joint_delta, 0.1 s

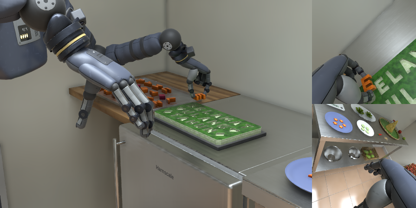R joints -6 104 2 122 75 -50 43, 473 -387 252, 0 0 -100, 100 0 0, 96, tips 15 -12 123, 21 106 124, 4 106 125, -13 107 122, -28 104 102. L joints 13 43 -9 106 17 -86 52, 526 420 79, 0 0 -100, -78 -62 0, 19, tips 15 -23 124, 15 -70 125, 6 -45 63, -10 -42 56, -22 -41 51. Torso joints 773. Base. Camera 696 -1068 510, -20 93 -30, 98 21 -2

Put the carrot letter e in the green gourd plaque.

R500500500500500500500500 L526453469479430457565485t501491498i501508498m500500500r500500500l500500500 B500500500
